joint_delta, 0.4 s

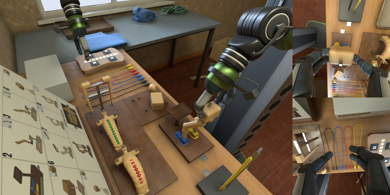R joints 14 36 53 38 -104 72, 648 -298 205, -1 0 -100, 14 -99 0, 41, tips 0 -30 145, 12 28 146, -12 28 146. L joints -18 -23 126 -17 -68 -152, 364 158 205, -2 -1 -100, 99 14 -2, 51, tips 0 34 144, 12 -34 146, -12 -34 146. Torso joints 816. Base. Camera 669 382 558, -30 -66 -69, -92 40 2

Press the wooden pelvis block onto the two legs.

Rt500500500i500500500m500500500 L495500484491512509485t500471492i500527493m500527493 B500500500
